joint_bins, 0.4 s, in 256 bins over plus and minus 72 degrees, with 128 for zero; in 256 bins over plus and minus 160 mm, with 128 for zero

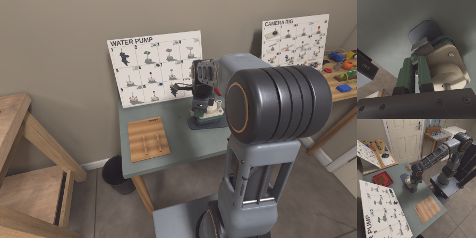R joints 7 9 112 0 58 107, 450 -47 98, 0 0 -100, 92 -40 0, 10. Torso joints 424. Base. Head -14 49. Camera 16 147 590, 64 -16 -75, -25 -97 0

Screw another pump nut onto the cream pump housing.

128 128 128 128 128 128 65 128 128 128 128 128 128
